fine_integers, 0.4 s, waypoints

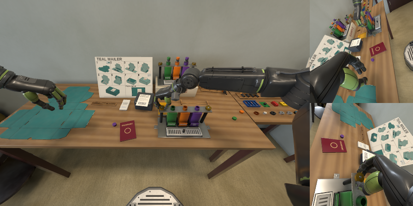R 495 -38 138, 0 0 -100, 50 87 0, 20, tips 13 29 124, 23 64 125, 6 64 125, -10 41 57, -21 40 52. L 398 399 237, 0 0 -100, -47 88 -1, 14, tips 15 -32 124, 23 -61 126, 7 -61 125, -10 -40 66, -21 -39 59. Base. Head 0 43. Camera 105 1 531, 73 0 -68, 0 -100 0
49455,-3781,13761,8058,30354,-55,1975,1334,2921,12396,2349,6434,12521,595,6358,12478,-994,4057,5719,-2137,4047,5216,39830,39914,23749,-7617,30464,-84,1387,1480,-3223,12416,2348,-6142,12561,651,-6077,12508,-970,-3996,6590,-2125,-3872,5930,0,0,0,0,7488

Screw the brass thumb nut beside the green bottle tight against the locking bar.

49413,-3657,13754,16208,26906,-115,525,1876,5869,11253,2098,4774,11939,555,4980,11881,-1034,4090,5654,-2137,4148,5116,39864,39920,23743,-7612,30466,-90,1388,1479,-3240,12413,2332,-6201,12531,648,-6131,12440,-974,-4003,6598,-2103,-3863,5924,11,-6,2,17,7491
